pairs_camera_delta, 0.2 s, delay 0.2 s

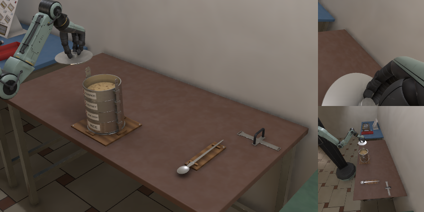R -376 -236 1810, 2 87 50, 46 -45 76, 26, tips 19 31 149, 30 76 150, 8 77 150, -13 51 67. Base. Camera 999, -2 -87 -49

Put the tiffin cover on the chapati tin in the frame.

position x=+96 y=+38 z=-67 rotation rx=-0.9 ry=-5.9 rz=-3.4 grip=-14 thumb thumb_x=+1 thumb_y=+11 thumb_z=-2 index index_x=-1 index_y=-5 index_z=-1 middle middle_x=+0 middle_y=-4 middle_z=-1 ring ring_x=+0 ring_y=-1 ring_z=+1 | base forward=+0 left=+0 turn_left=+0.0
